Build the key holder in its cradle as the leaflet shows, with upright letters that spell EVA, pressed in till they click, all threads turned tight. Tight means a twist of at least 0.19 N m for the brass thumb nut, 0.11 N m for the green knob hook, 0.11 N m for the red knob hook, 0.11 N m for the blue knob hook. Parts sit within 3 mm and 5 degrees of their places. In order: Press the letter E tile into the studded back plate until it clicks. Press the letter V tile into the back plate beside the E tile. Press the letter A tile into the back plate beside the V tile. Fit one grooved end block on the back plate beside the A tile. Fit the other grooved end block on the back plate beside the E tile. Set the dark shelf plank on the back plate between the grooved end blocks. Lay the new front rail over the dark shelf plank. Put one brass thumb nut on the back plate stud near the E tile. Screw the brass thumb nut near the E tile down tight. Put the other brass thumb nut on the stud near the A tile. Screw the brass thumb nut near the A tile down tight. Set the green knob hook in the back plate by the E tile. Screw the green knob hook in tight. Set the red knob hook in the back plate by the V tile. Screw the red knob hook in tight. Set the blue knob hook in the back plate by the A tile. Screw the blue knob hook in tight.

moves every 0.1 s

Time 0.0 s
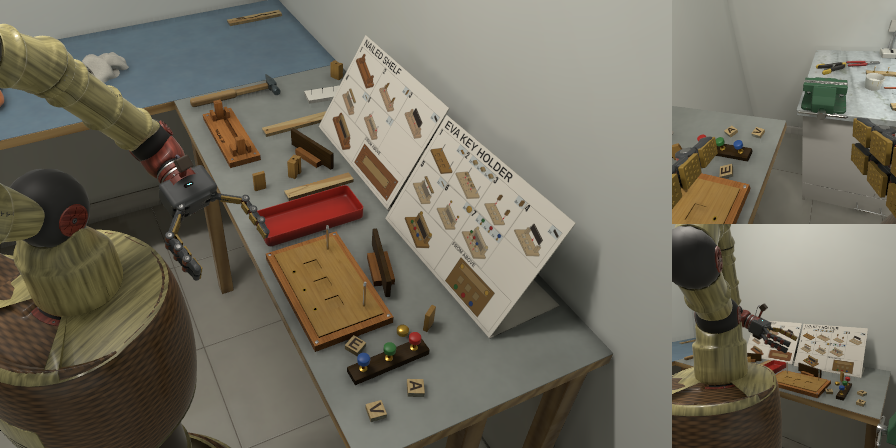C543 R452702450560540431423502436132e375595439

R500499499
B501501496
B504503486
B507507473
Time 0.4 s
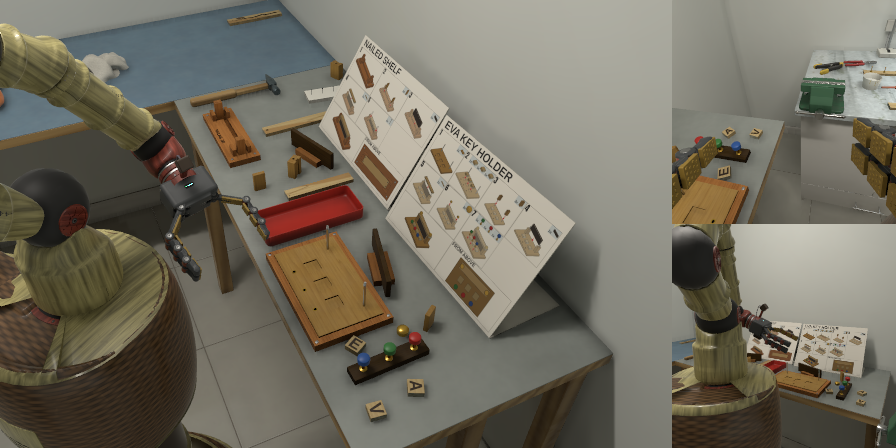C543 R452702449558540429422502438132e375595440

B511510459
B515512447
B518514437
B520516429
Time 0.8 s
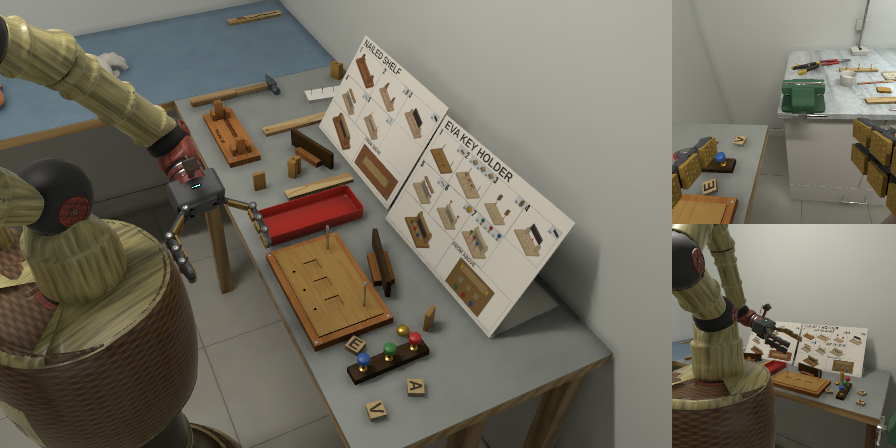C543 R451702445546540421413502451132e374595448

B521517424
B521518423
B521518424
B521517427
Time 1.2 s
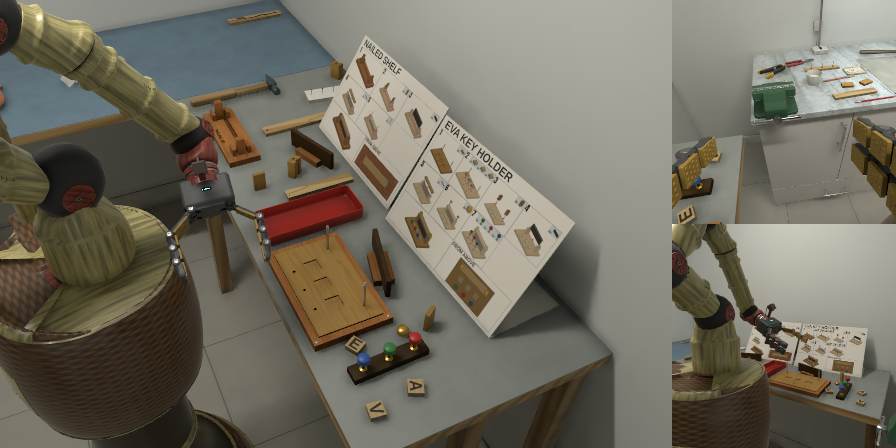C543 R450702440527540413404502472132e375595459

B519515432
B516513441
B513511452
B510508465
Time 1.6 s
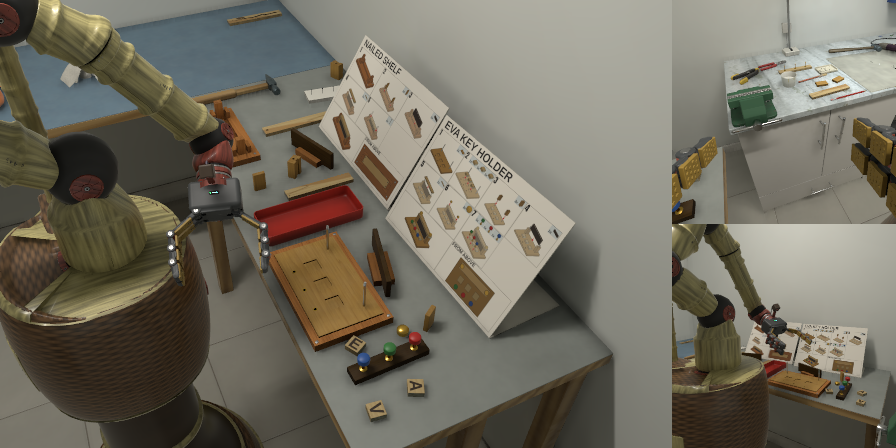C543 R448702436512540409401502488132e377595468

B506505479
hold
hold
hold
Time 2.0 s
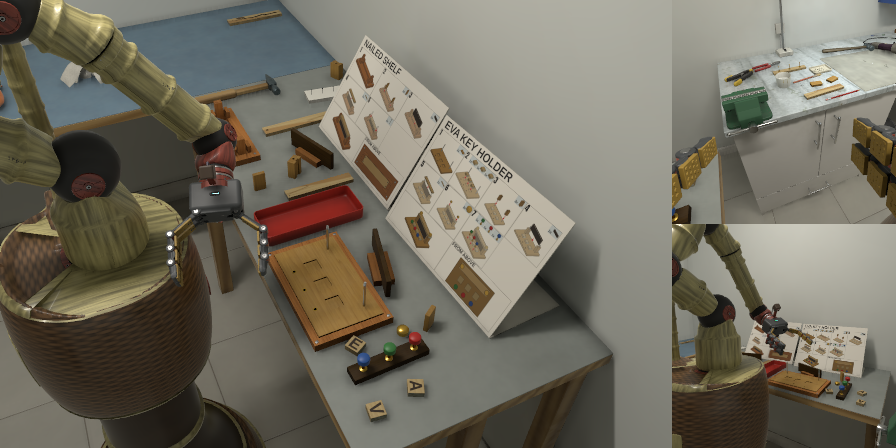C543 R447702436510540409401502490132e378594470

hold
hold
hold
R499499499501500501500
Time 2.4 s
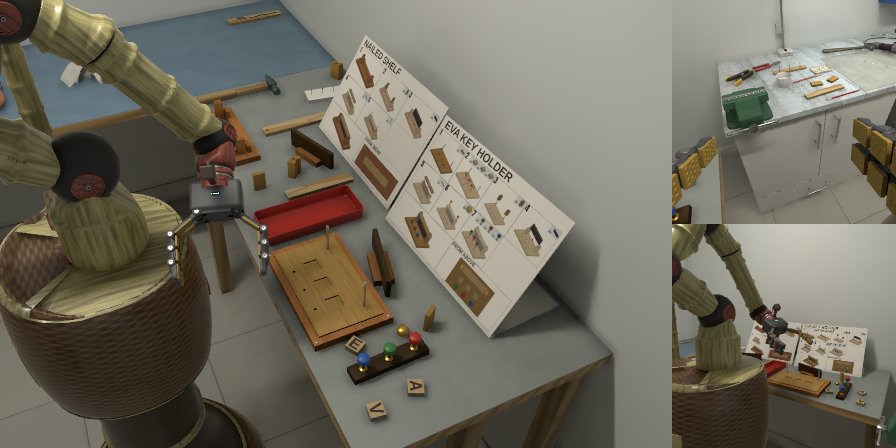C543 R448702436510540409401502490132e378595470

R498500499502500503500
R497502500504501506500
R496504502507501508500
R496505505509500510500
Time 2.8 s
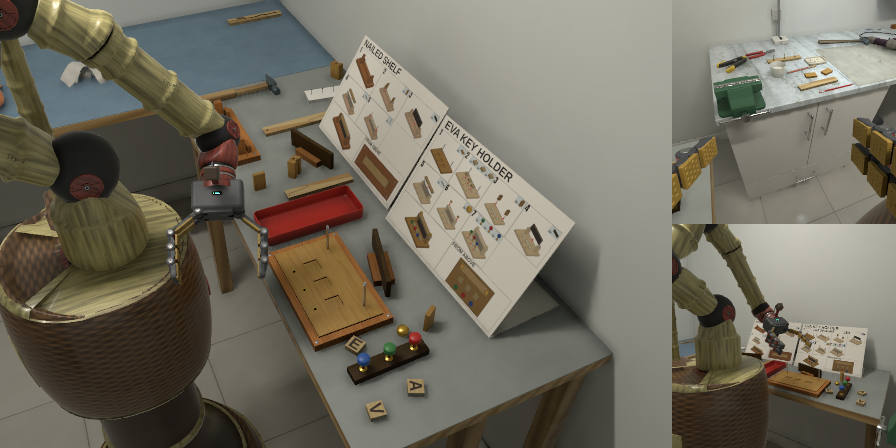C543 R447703437505548412401494490132e378593470

R496506506511499512500
R497506508514499513500
R499506512517498514500
R503505515519496514500
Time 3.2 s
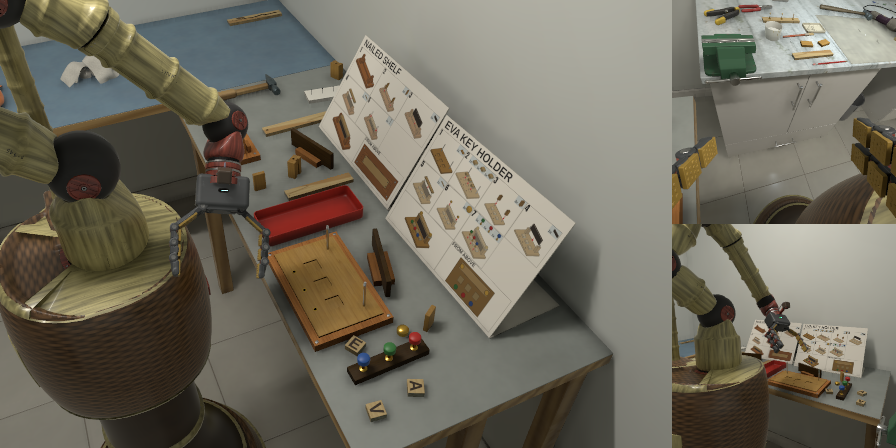C543 R446706441497565424404477485132e377589470

R506504518520494512500
R511502520521493510500
R516499522522491508500
R522496522523489505500
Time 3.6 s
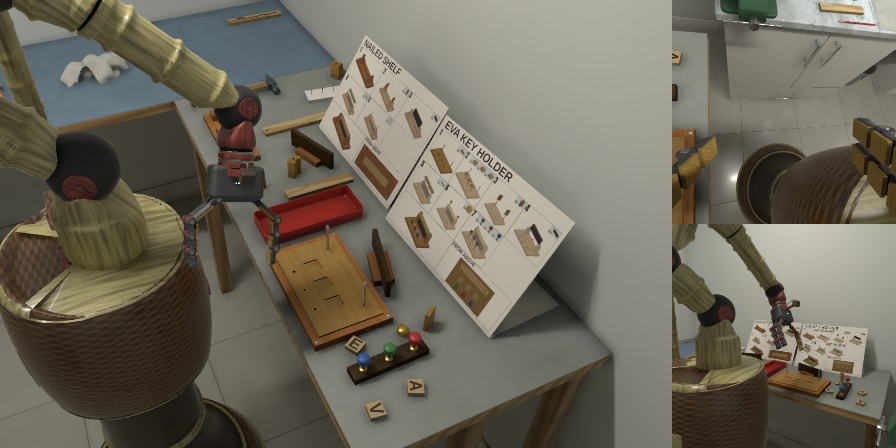C543 R452707450494584447410472466132e376584471

R528492522522487502500
R534487520520486499500
R539483517519486495500
R543479513517486492500
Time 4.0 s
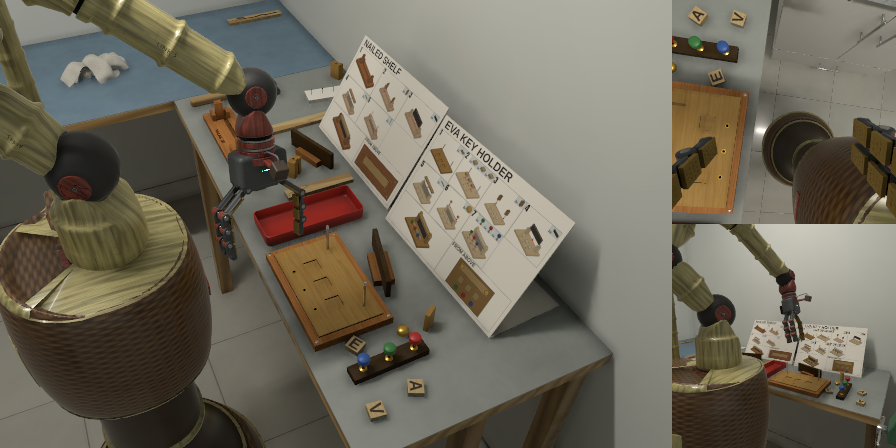C543 R468702458505596472419488443132e376579473

R544476508513486490500
R546472503510487488500
R545471498508488487500
R543469493505489486500
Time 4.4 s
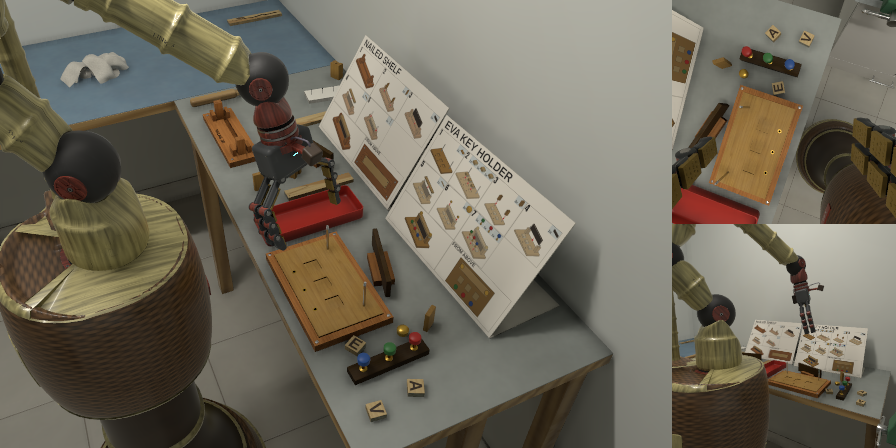C543 R487691459525596488431509428132e376577474

R539470489503490486500
R535471487501492487500
R530473486499494488500
R525477487498495490500
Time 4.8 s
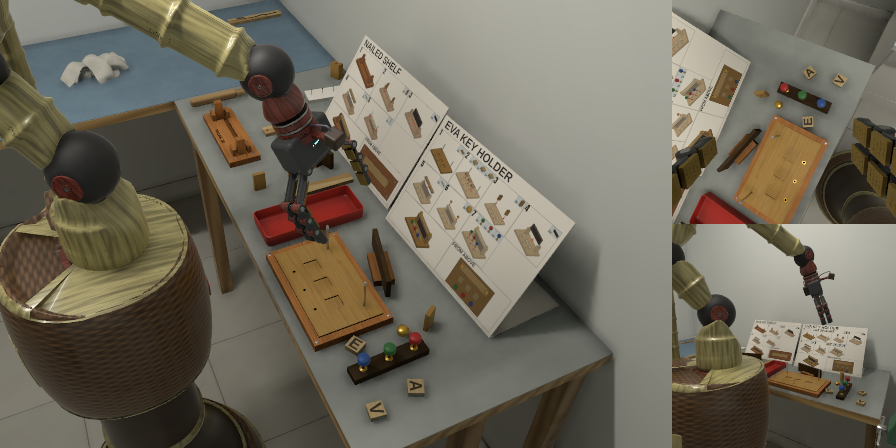C543 R502679453542590492442520421132e377576475

R519481488498496492500
R513486491498498494500
R508490494499499496500
hold
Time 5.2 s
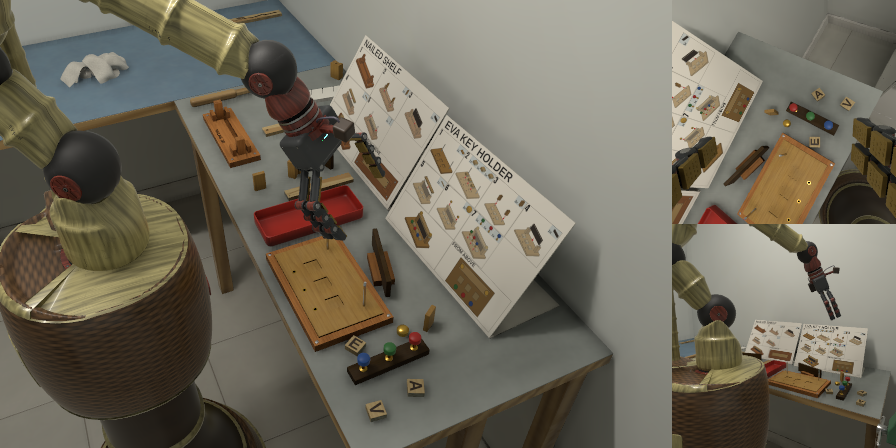C543 R507674450549587492446523419132e377576475

R500498498500500499500
hold
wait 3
R498498499
Re511469498
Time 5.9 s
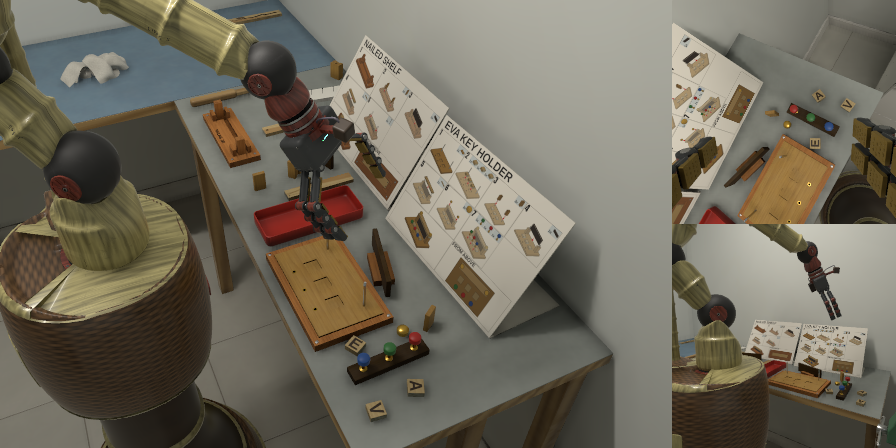C543 R507674450549587492446523419132e377576475

R498497499
hold
hold
hold
R499500500
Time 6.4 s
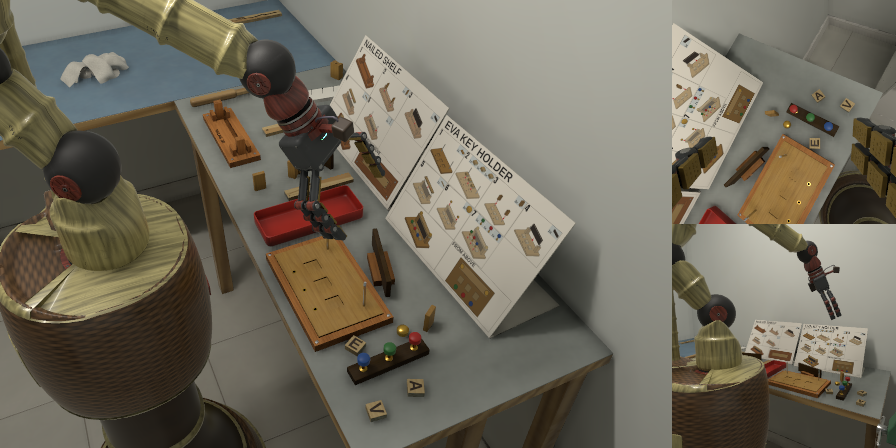C543 R507674450549587492446523419132e377576475

R499504500e501505500
R498509499e500511500
R498514499e500516500
R499518499e501519500
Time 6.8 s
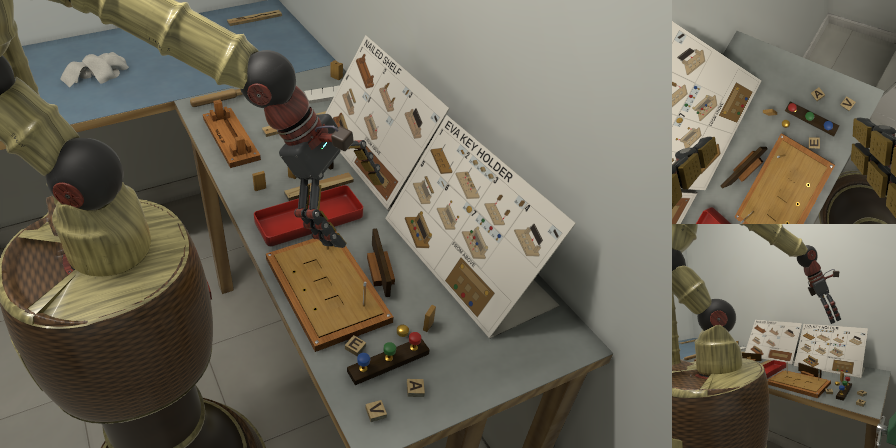C543 R507679450549587492446523419132e377580475

R499522500e502521499
R499525500e503522499
R499522499e501521500
R499520499e501521500
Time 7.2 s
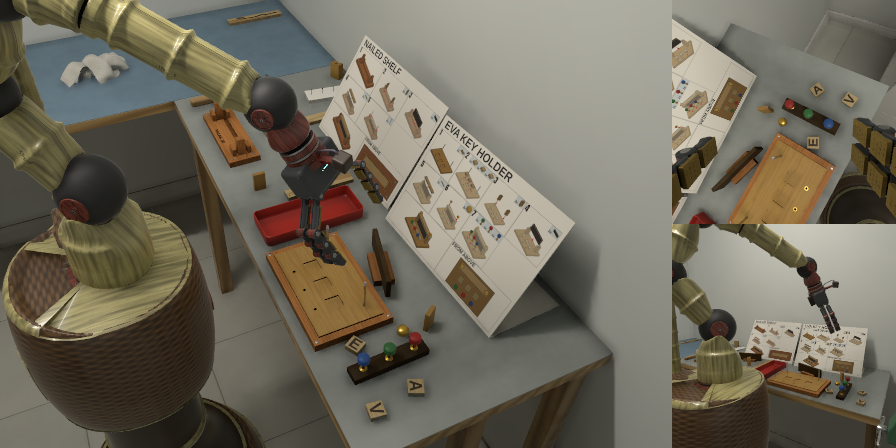C543 R507689450549587492446523419132e378589475

R499518499e500521500
R499520500e501521500
R499519500e501521500
R499519499e501520500
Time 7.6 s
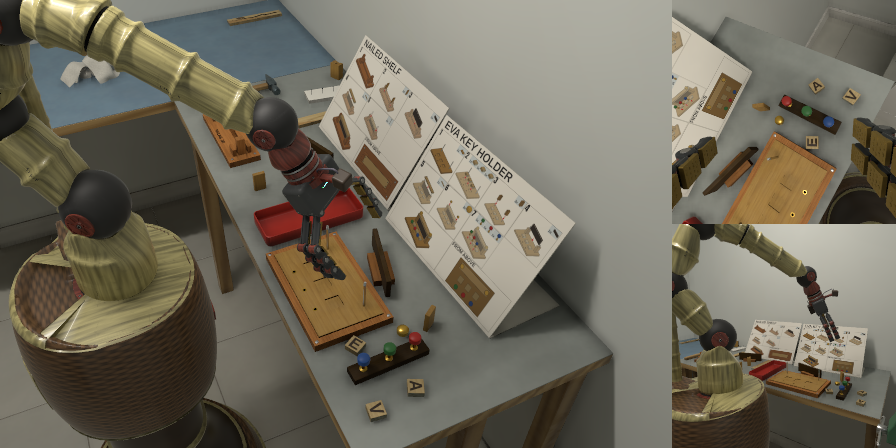C543 R507698450549587492446523419132e378597475

R499518499e501520500
R499518499e501520500
R499518500e500520500
R499518500e500520500
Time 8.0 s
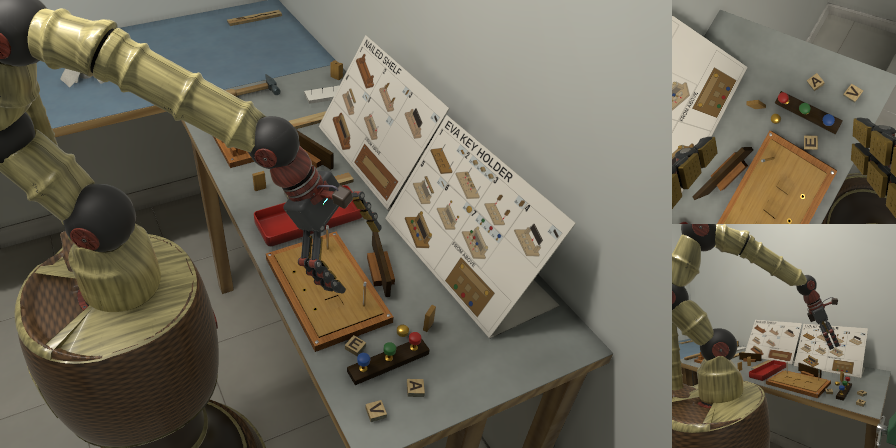C543 R507706450549587492446523419132e378606475

R499518499e500520500
R499519499e501520500
R499518499e501519500
R499517500e500518500
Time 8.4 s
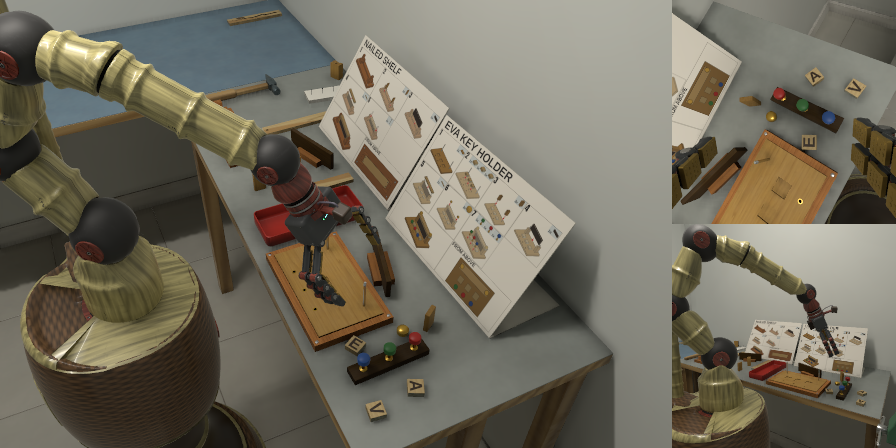C543 R507714450549587492446523419132e378614475

R499516500e500518500
R499517500e501518500
R499516499e500518500
R499516499e501518500
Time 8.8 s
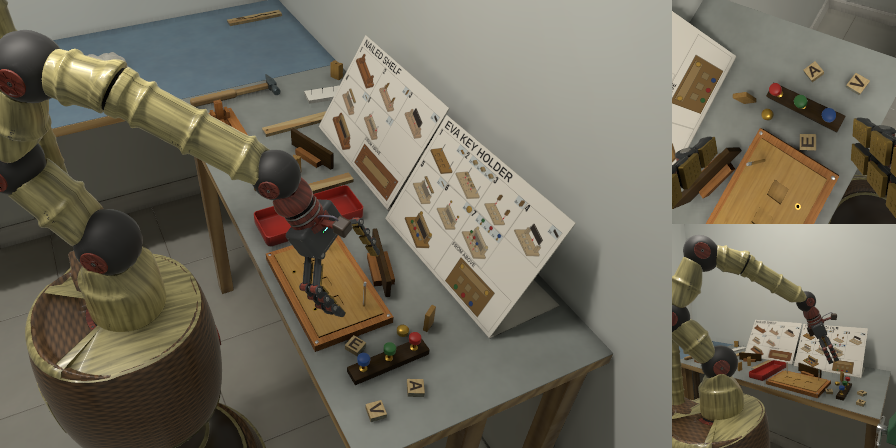C543 R507722450549587492446523419132e378622475

R499516499e500518500
R499516500e501518500
R499517500e501518500
R499516499e500517500
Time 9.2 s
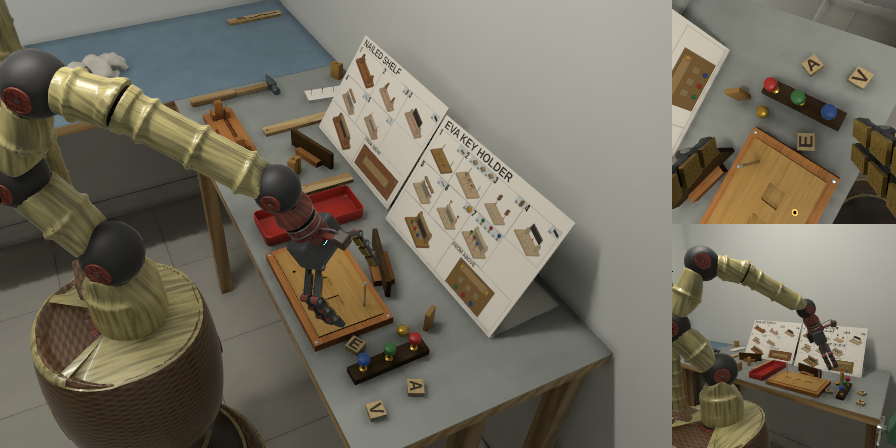C543 R507729450549587492446523419132e377629475

R499512499e499516500
R499506499e498514500
R499502500
hold
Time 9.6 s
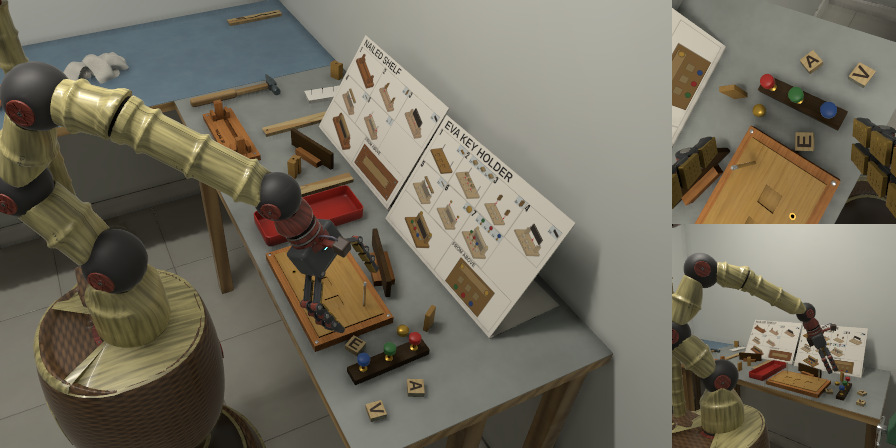C543 R507733450549587492446523419132e377635475

hold
hold
hold
R499503499500500501460
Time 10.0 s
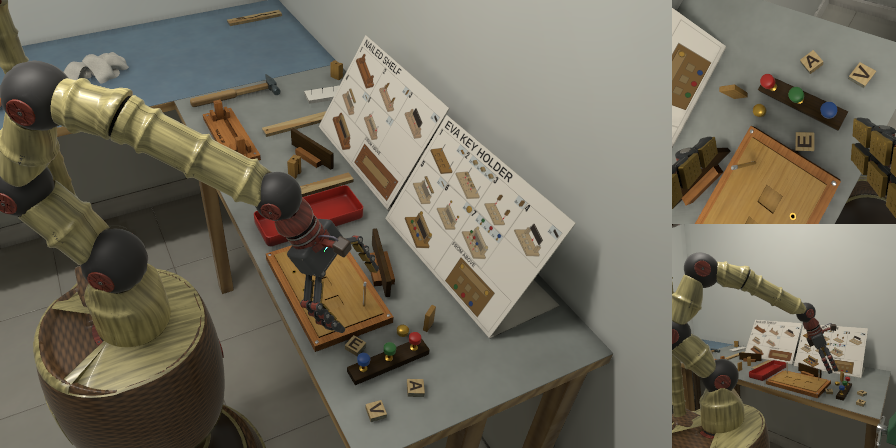C543 R507733450549587492446523419132e377635475

R499508499500500502460
R500512499502500506460
R501514498503499509500
R501515497504499513500
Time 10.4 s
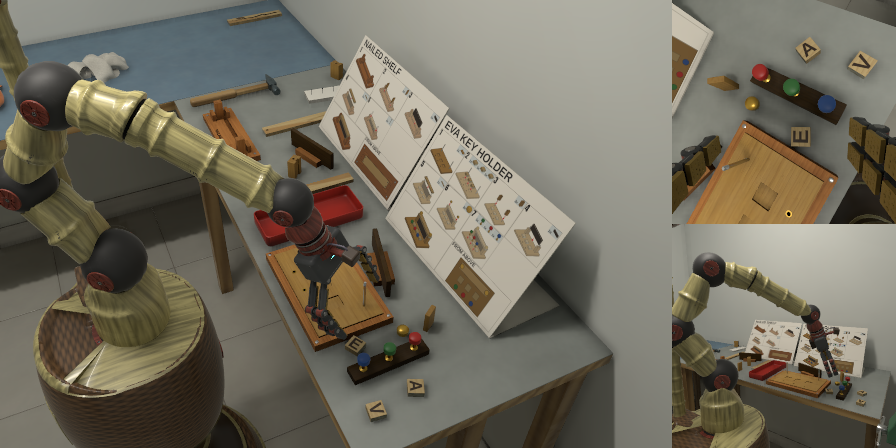C543 R507739449540591495445520419123e383634474

R500516497505500515460
R500515498505500515460
R499515498505500515460
R499515498505500515460
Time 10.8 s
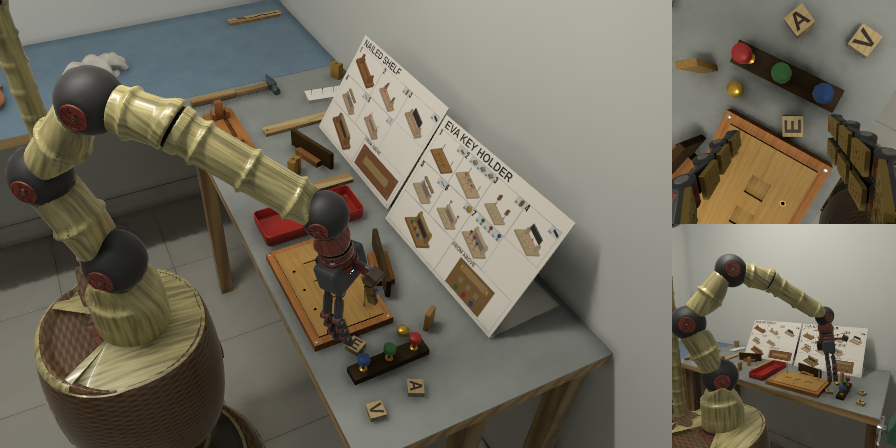C543 R508745448522598501441514420093e399634470

R499516498505499514460
R499518499503499510460
R498518500502500506460
R497515501501500503466
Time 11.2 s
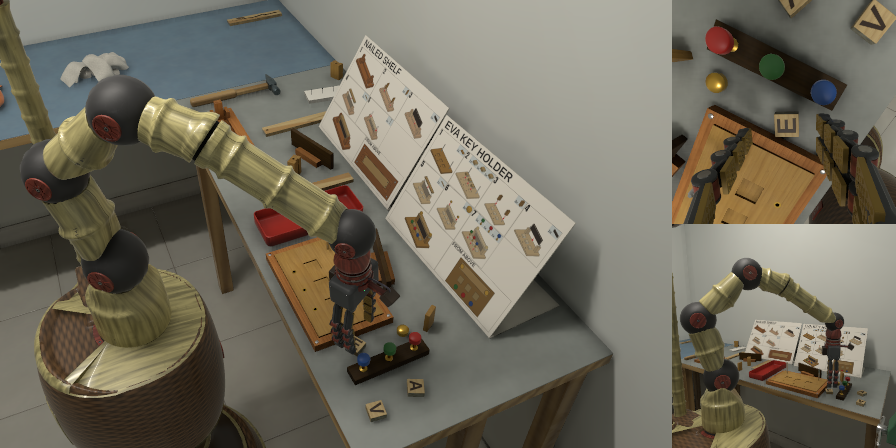C543 R507754448505600507440509421065e412636467

R498510501
R499504501
hold
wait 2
R499499500
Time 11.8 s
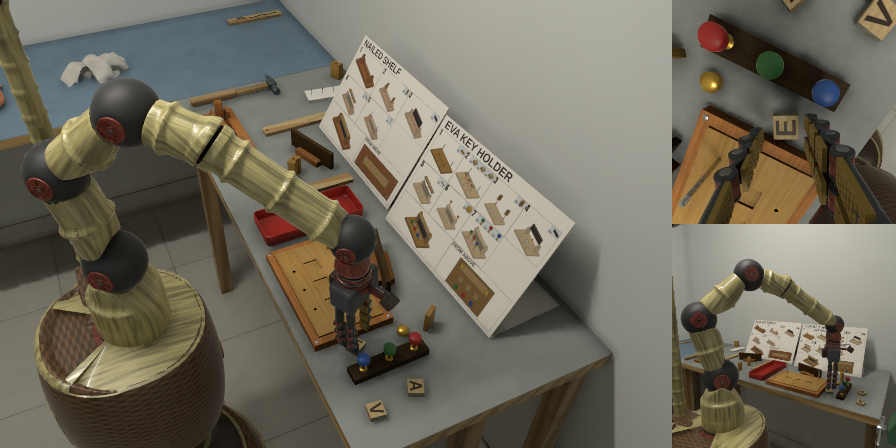C543 R507756448505600507440509421044e414637466

R499500500
R499506500498500501500
R499512499497501502500
R499516499
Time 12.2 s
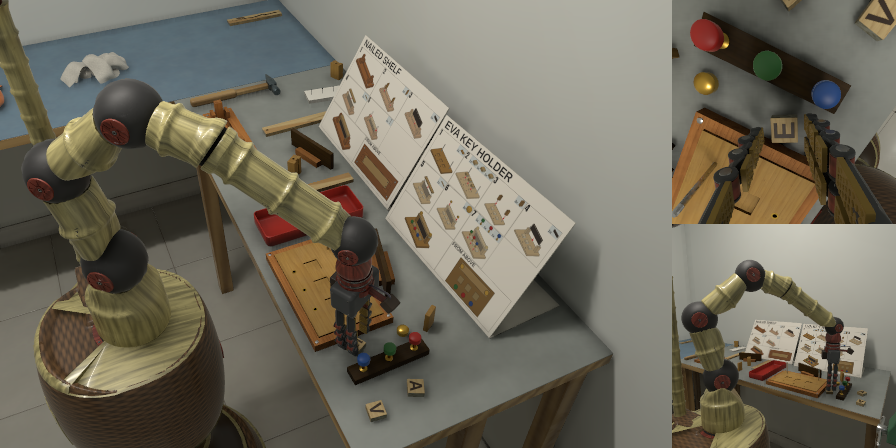C543 R507759448503600505439506421044e416638466

R499515499498500501500
R498509500499500500500
hold
R499498500
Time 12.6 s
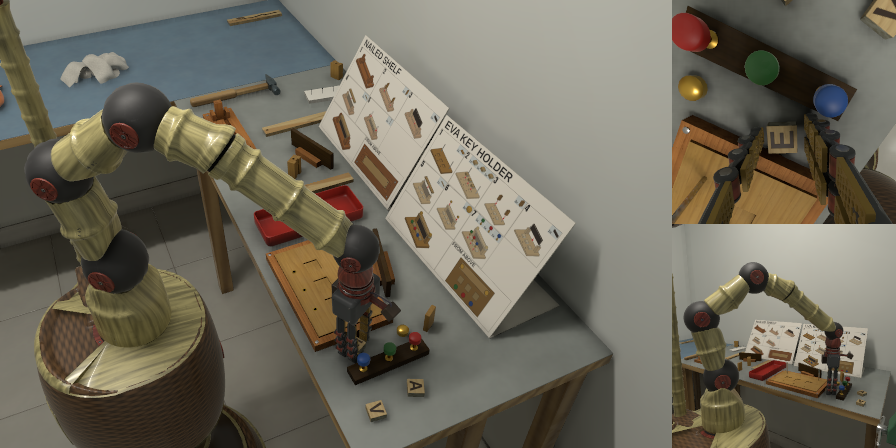C543 R507764448503600504439504421044e418639466

R499498500500500500460
R499499500500500500460
R499498501500500500460
hold
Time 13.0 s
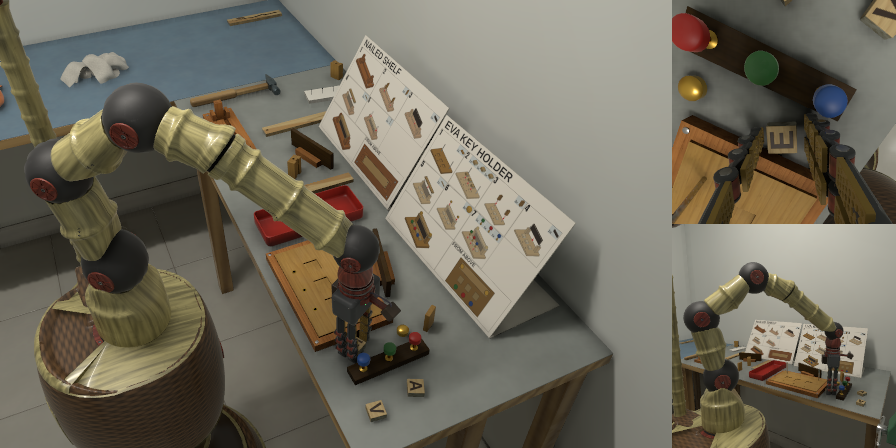C543 R507764448503600504439504421044e418639466

hold
R499499500500500500460
R499499500500500500465
hold
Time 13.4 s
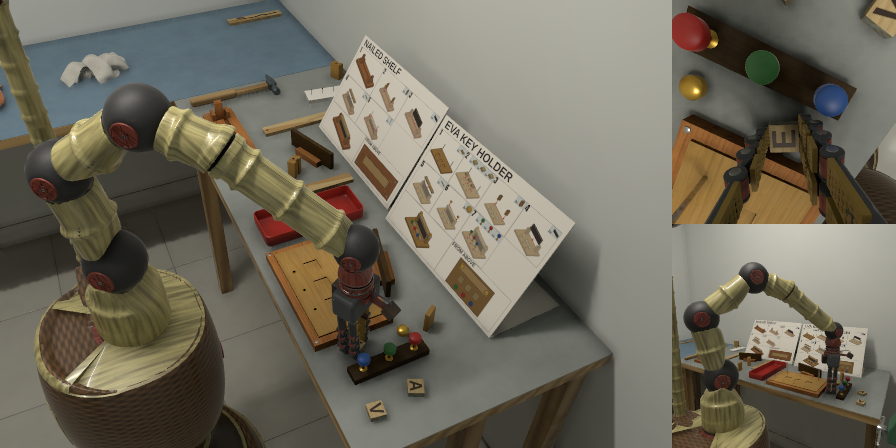C543 R507763448502600504439504421032e418639466

hold
hold
hold
hold
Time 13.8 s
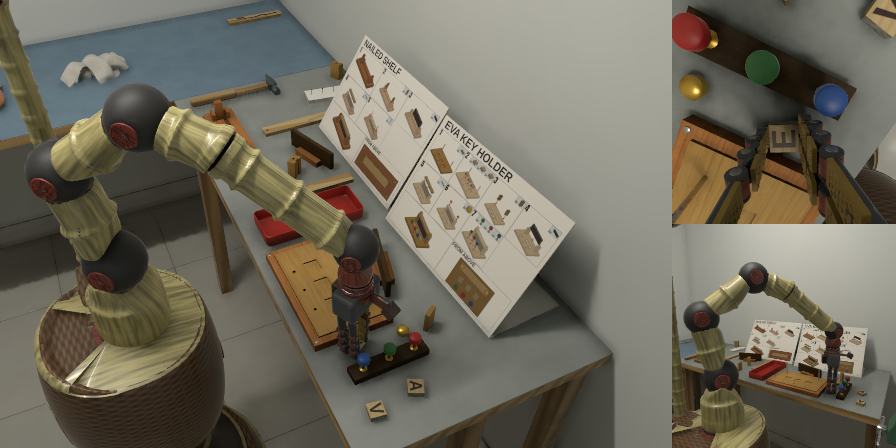C543 R507763448502600504439504421031e418639466

R499488500
R498476502500501499500
R495463510499504495500
R490459520499507491500
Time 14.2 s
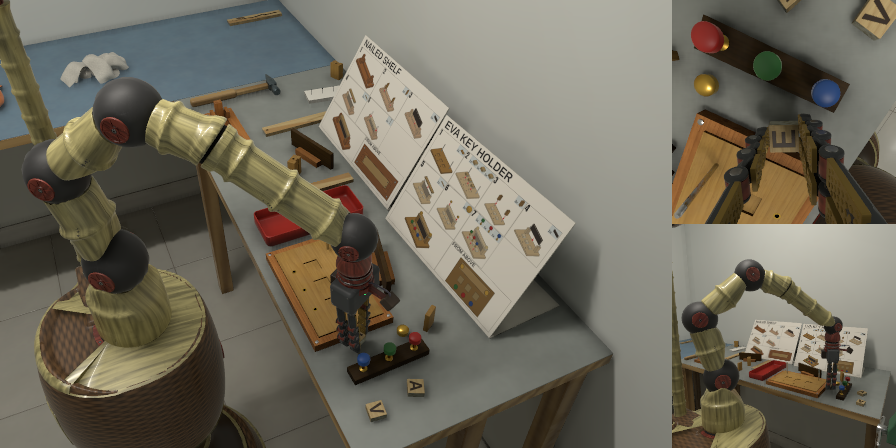C543 R507755449505600503437506422031e412636468

R486464531500510482500
R483475539501512475500
R480485545504512473500
R479490549508511476500
